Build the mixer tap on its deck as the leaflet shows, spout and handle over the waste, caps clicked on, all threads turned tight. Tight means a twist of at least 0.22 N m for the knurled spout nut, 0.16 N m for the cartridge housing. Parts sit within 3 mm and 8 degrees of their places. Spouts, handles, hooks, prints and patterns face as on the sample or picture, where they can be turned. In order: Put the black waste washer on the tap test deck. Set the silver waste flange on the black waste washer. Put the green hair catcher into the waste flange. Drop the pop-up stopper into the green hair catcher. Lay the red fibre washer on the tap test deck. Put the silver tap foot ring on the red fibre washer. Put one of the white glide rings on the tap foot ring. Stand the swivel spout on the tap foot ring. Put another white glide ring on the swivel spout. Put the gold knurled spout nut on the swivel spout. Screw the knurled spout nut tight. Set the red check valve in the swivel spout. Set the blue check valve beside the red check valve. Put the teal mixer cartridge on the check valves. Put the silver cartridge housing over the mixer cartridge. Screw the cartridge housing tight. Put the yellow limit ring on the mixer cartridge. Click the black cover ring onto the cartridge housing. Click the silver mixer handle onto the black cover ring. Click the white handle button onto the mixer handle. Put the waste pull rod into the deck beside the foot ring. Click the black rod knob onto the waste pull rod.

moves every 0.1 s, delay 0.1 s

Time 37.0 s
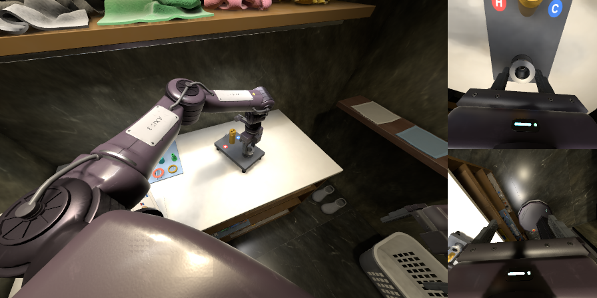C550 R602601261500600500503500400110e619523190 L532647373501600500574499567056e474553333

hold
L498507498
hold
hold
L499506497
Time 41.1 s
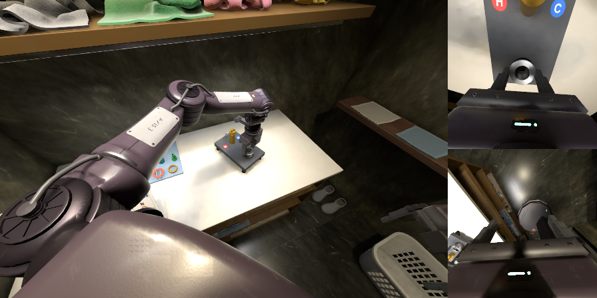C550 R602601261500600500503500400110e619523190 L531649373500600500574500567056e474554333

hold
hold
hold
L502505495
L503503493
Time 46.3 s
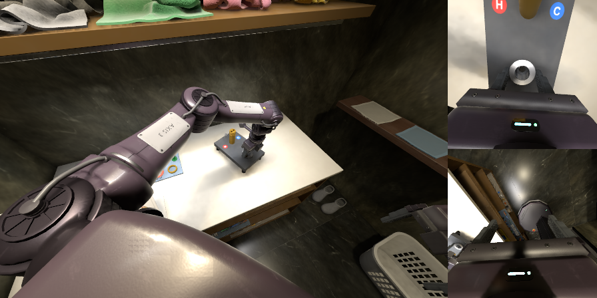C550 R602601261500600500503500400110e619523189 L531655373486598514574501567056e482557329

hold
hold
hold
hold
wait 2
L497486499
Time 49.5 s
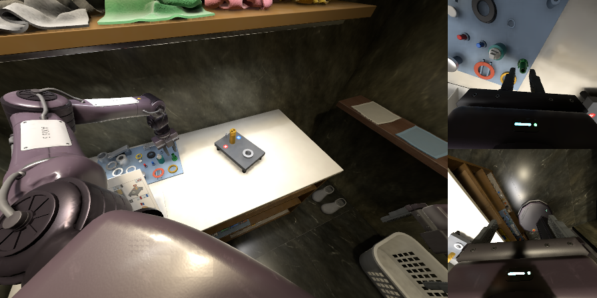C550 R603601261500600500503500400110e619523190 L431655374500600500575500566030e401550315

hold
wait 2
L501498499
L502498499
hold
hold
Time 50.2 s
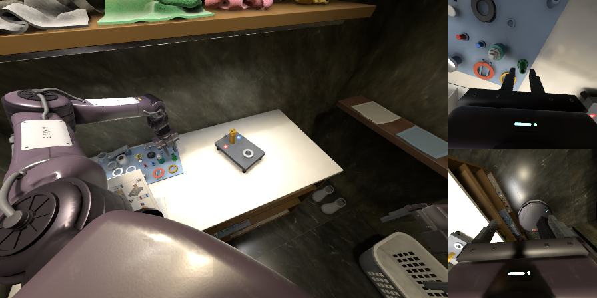C550 R602601261500600500503500400110e619523190 L431655374500600500575500566030e401550315

hold
L500504498
L500509498
L500509499e504507504
L501506499e503507502
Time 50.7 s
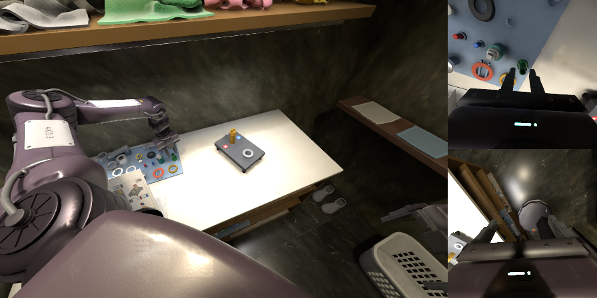C550 R602601261500600500503500400110e619523190 L431658374500600500575500566030e402551316

L500504498
L500502499
L500501499
hold
hold
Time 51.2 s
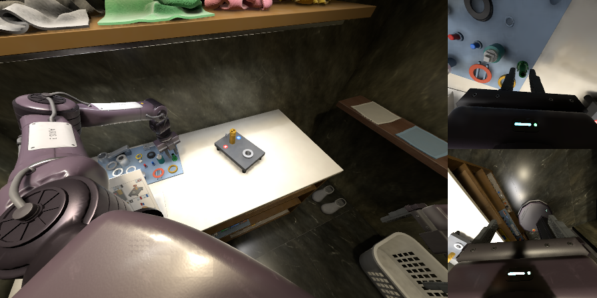C550 R602601261500600500503500400110e619523190 L431661374500600500575500566030e402553316

L501499499500500500470
hold
hold
hold
hold
hold
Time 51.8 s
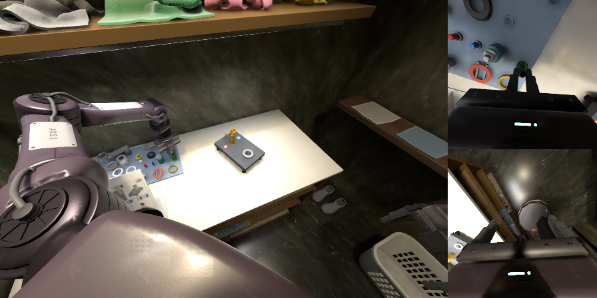C550 R602601261500600500503500400110e620523190 L431661374500600500575500566014e403553316

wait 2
L500485499
L501472499
L509470498
L519475498
L534483498
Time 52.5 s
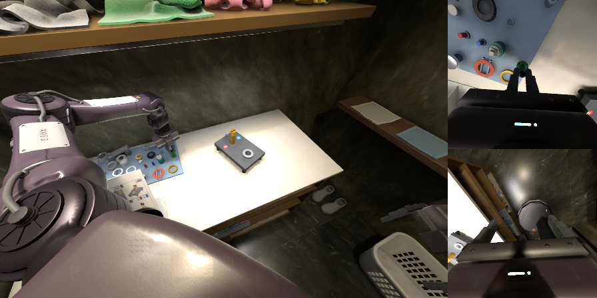C550 R603601261500600500503500400110e620523190 L433652374500600500575500566014e401551314

L547489499
L553493498
L554493499500499500500e531494522
L554493498
L553493498
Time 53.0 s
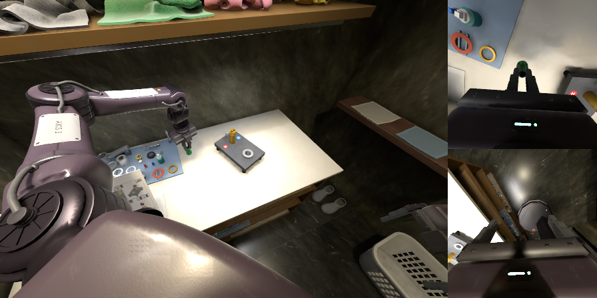C550 R602601261500600500503500400110e619523190 L457646373499600500575501566014e411549323

L553494497
L553493499
L553493499
L553493498e544496513
L553493498e549490510
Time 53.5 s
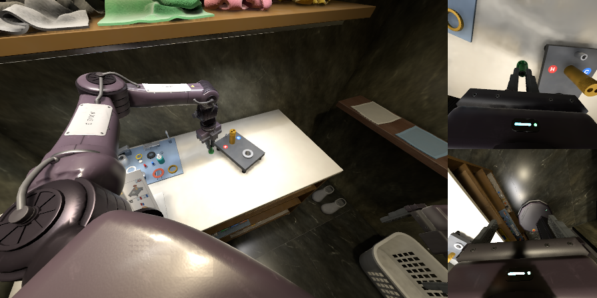C550 R602601261500600500503500400110e619523189 L486643373500600500575500566014e430549332

L553493499e551492507
L553494499
L552497498500499500500
L549500498
L545502499
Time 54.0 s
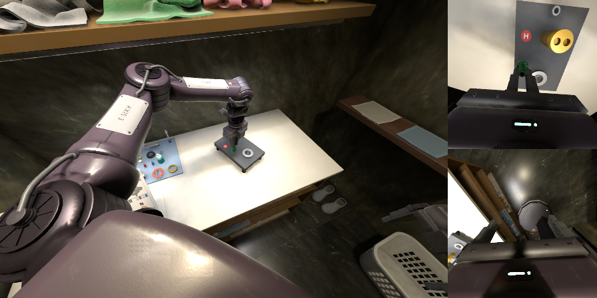C550 R602601261500600500503500400110e619523189 L518639373499600499574501567014e462546335

L532504499501500499500
L519505499
L508506499
L501507499
hold
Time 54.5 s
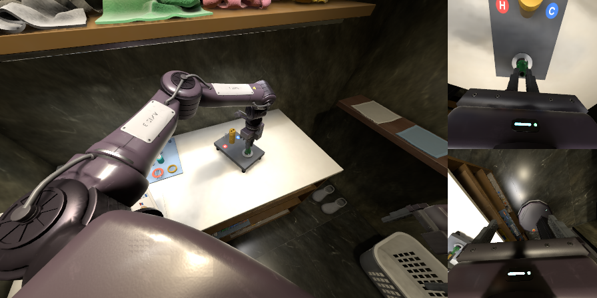C550 R602601261500600500503500400110e618523189 L532642373500600500574500567014e473550333

hold
hold
hold
hold
L497500499
L496500500
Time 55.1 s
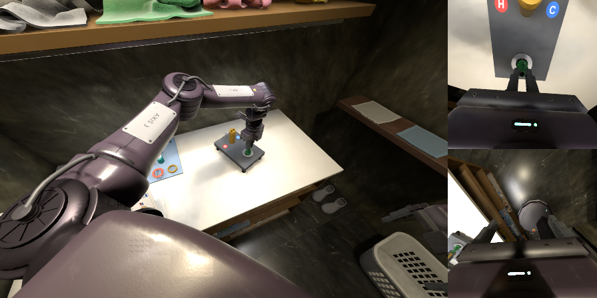C550 R602601261500600500503500400110e619523189 L532643373500600500574500567014e473550333

hold
hold
hold
L499502498
L499505497
L499506498
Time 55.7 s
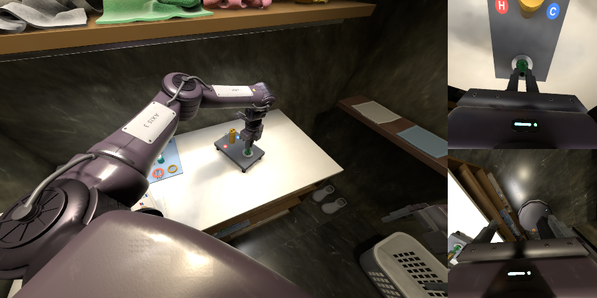C550 R602601261500600500503500400110e619523189 L531644373500600500574500567014e473550333

L499504499
hold
L498500499
hold
hold
L498507499
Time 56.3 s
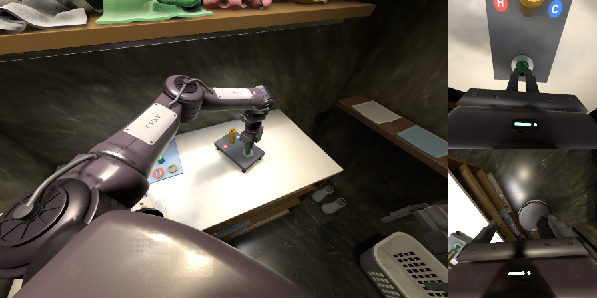C550 R602601261500600500503500400110e619523189 L531646373500600500574500567014e473551333

L498516499
L498516499
L499511499500500500500
L499507499
L498504498500500500511
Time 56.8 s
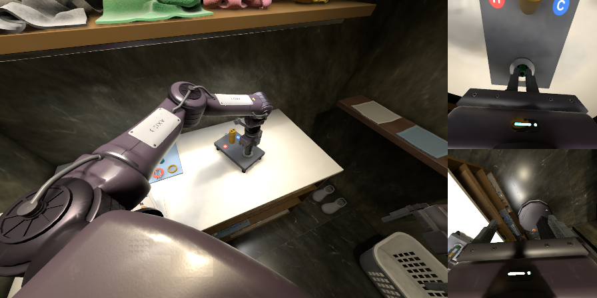C550 R602601261500600500503500400110e619523189 L532652373500600500574500567014e475555332

hold
hold
L498503499
hold
hold
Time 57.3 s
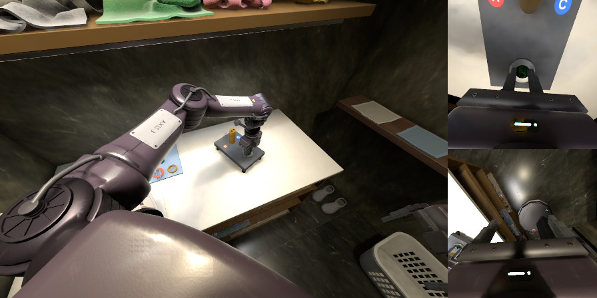C550 R602601261500600500503500400110e619523189 L531654372500600500574500567025e475556332

hold
L498498499
L497493499
L495483498
L486479496500500500528
L473484493e471486508
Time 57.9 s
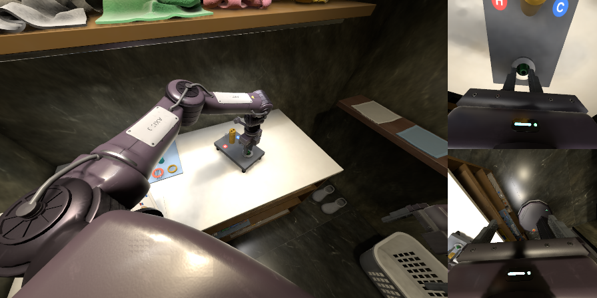C550 R602601261500600500503500400110e618523189 L529648372500600500574500567025e470552333

L460491491e459488508
L451495490
L448499488
L448501488499499500500
L448502488
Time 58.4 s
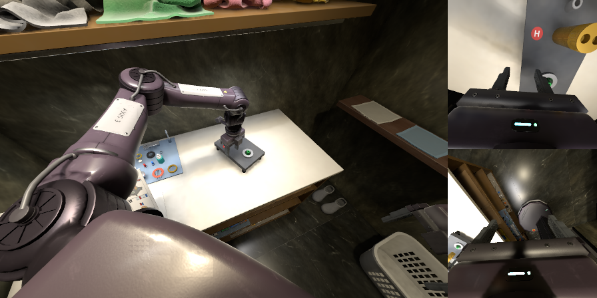C550 R602600261500600500503500400110e619523189 L505646366500600500574500568053e444548335

L448503488
L449503488500500500500
L449503488e457498485
L448503488e459499482
L448504488e460502479
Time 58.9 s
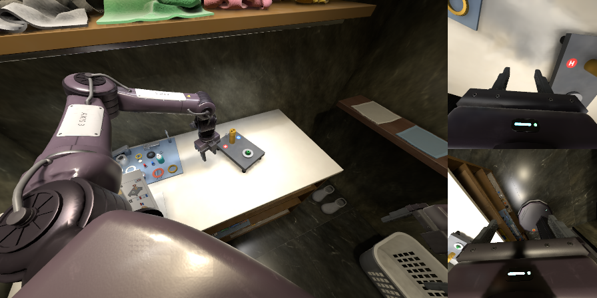C550 R602601261500600500503500400110e619523189 L477648360500600500573500568053e418548327

L448504488e463502477
L449503488500499500500
L449503488
L449504488
L449503488
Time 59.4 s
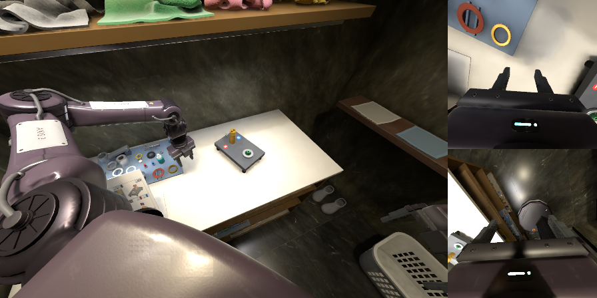C550 R602601261500600500503500400110e619523190 L449651354500600500573500569053e397551311

L449503488
L449503488
L449503488
L449503488
L449503488500499501500
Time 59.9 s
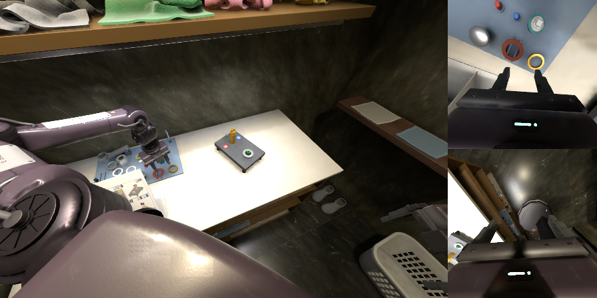C550 R603601261500600500503500400110e620523190 L423652349500600500573500568053e386554295

L452503488e490507472
L456503489e492508474
L464504491e495504482
L476505494
L487506497
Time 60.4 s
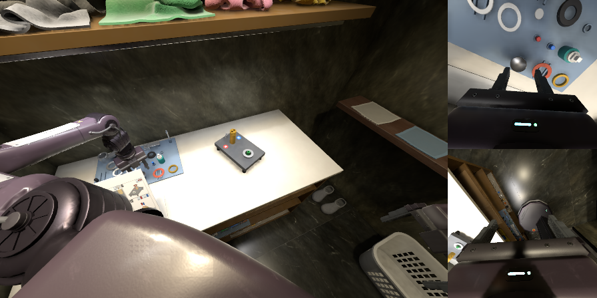C550 R603601261500600500503500400110e620523190 L399655344500600500572500569053e381557279

L495506498
L499504499
hold
hold
L501499498
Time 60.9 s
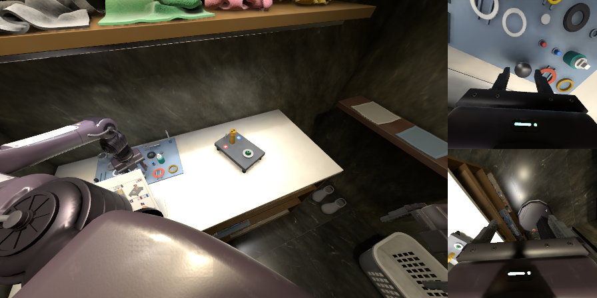C550 R603601261500600500503500400110e620523190 L398658343499600500572501569053e381557279

hold
L501502499
L500508499
L500510499
L500509498
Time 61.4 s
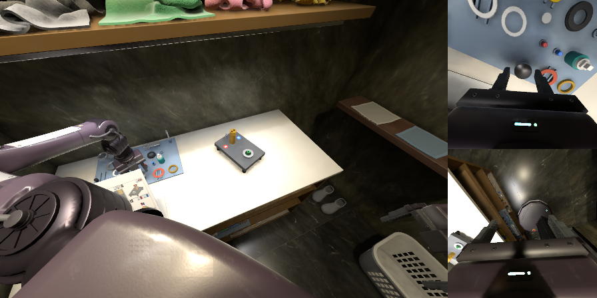C550 R603601261500600500503500400110e620523190 L398660343499600500572501569053e381557280

L500506499
L500503499
L501501499
hold
hold
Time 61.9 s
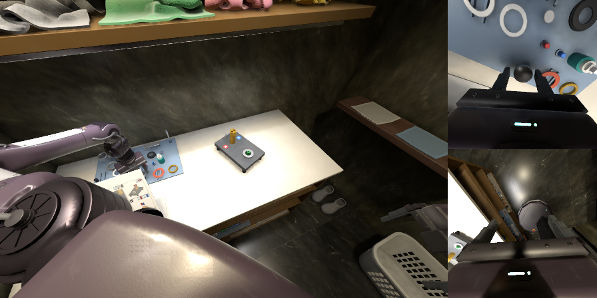C550 R603601261500600500503500400110e620523190 L398663343499600500572501569053e381557282

L500499499500500499460
L500499499500500499460
L500499499501500500460
hold
L500499498500500500460
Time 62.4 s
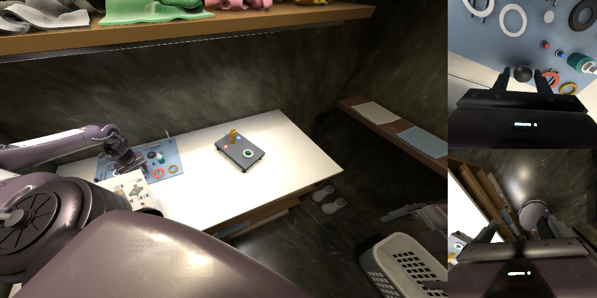C550 R603601261500600500503500400110e620523190 L398663344500600500572500569040e381557281

L500499498500500500460
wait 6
L501499498
L502499498
hold
hold
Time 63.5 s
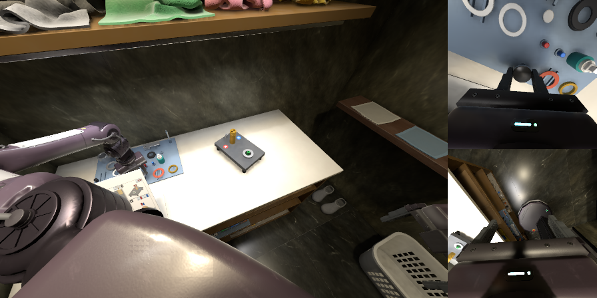C550 R603601261500600500503500400110e620523190 L398663343500600500572500569039e381557281

L501486498
L501471498
L501461498
L503458498e498494495
L512461501e499487502
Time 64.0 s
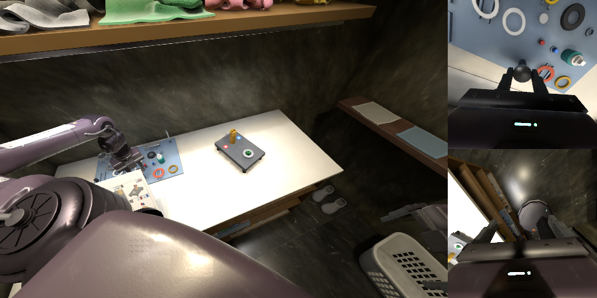C550 R603601261500600500503500400110e620523190 L399650343500600501572499569039e380555276

Re500499501 L523468505e502486512
Re500499502 L537479508e505488522
Re500499500 L548490510e509491531
L553497510
L553499510
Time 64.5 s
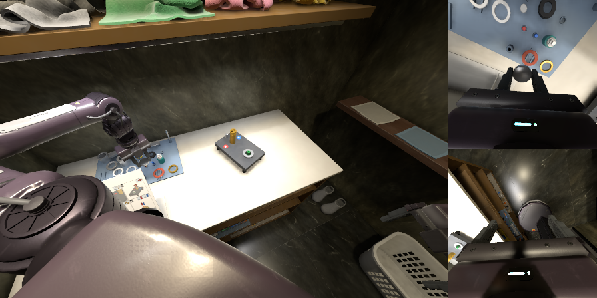C550 R603601261500600500503500400110e620523190 L417638347500600500572500569039e383550287

L552499510
L552499510500501500500
L552500510
L552500511
L552500511
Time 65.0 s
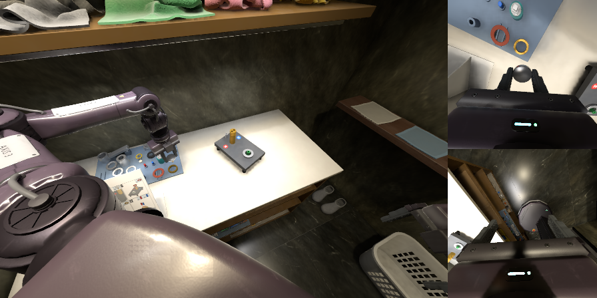C550 R603601261500600500503500400110e619523190 L445639353500600500573500569039e394553308

L552500510e534503536
L552500510e537495535
L552500510e541489533
L551499510500501500500e545486530
Re500496503 L551499510e549483527
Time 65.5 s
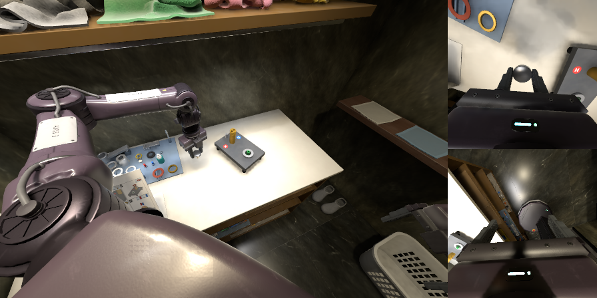C550 R602601261500600500503500400110e619523190 L474639360500600500573500568039e415550326

L552500510e552482523
L552500511e552485518
L551499511e553493514
L551500511
L551500510501501499500
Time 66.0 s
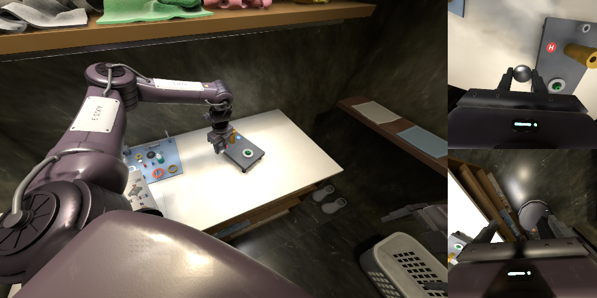C550 R602601261500600500503500400110e619523189 L499639366499600500573501568039e437544334

L550500510
L547500509
L543500508
L531503506
L519505504
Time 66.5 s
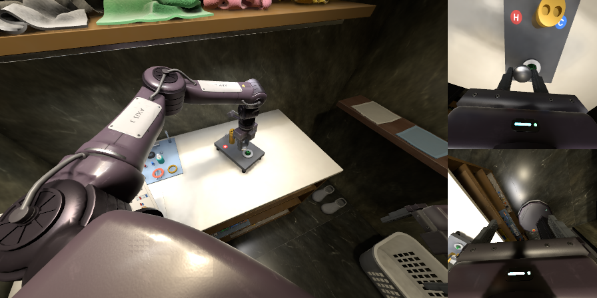C550 R602601261500600500503500400110e619523189 L528640372500600500574500567039e469548334

L507506501
L500505500
L498503500500500500500
hold
hold
